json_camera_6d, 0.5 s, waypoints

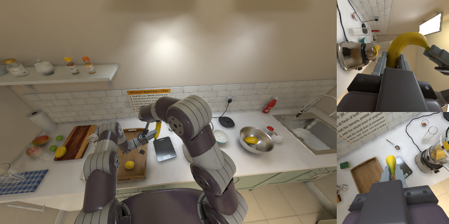R -71 45 725, 13 17 98, 98 15 -16, 17. L -92 150 805, 88 -43 22, -6 -55 -83, 36. Base. Head -6 43. Camera 1870, 0 -73 -68
{"right": {"position": [-0.071, 0.045, 0.725], "rotation": [0.172, -0.974, 0.145, 0.976, 0.149, -0.159], "gripper": 0.017}, "left": {"position": [-0.092, 0.150, 0.805], "rotation": [-0.480, -0.716, 0.507, -0.057, -0.552, -0.832], "gripper": 0.036}, "base": [0.000, 0.000, 0.000], "head": [-0.101, 0.751]}

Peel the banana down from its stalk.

{"right": {"position": [-0.071, 0.045, 0.726], "rotation": [0.173, -0.974, 0.144, 0.974, 0.147, -0.171], "gripper": 0.010}, "left": {"position": [-0.092, 0.149, 0.805], "rotation": [-0.492, -0.719, 0.491, -0.038, -0.546, -0.837], "gripper": 0.026}, "base": [0.000, 0.000, 0.000], "head": [-0.102, 0.751]}
